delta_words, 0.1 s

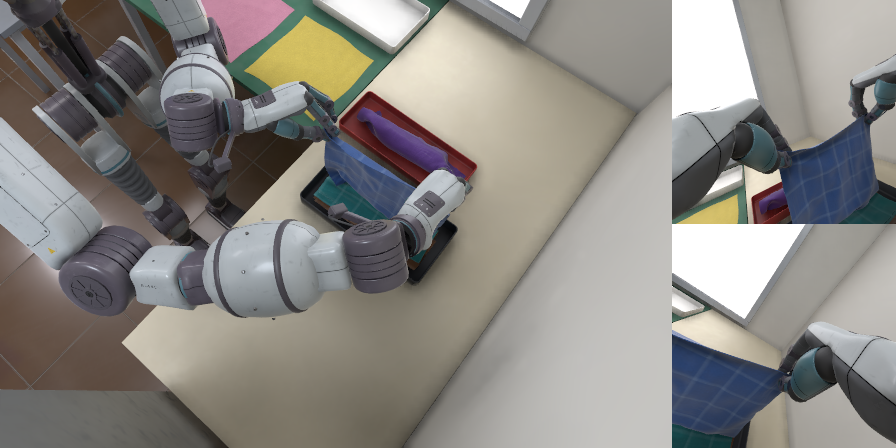R 192 779 322, 34 91 24, 66 -41 64, 0, tips 19 52 151, 29 66 153, 6 67 153. L -14 776 474, 68 73 -1, -64 59 -49, 0, tips 20 -49 154, 28 -65 155, 6 -61 154. Base. Camera 1047, 0 94 34, 100 0 0

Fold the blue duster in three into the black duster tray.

R left 2 down 4 near 4 tipaway 0t504512496i500492497m500497499 L left 3 down 4 near 2 tipaway 0t503477492i501517494m501506497 B500500500
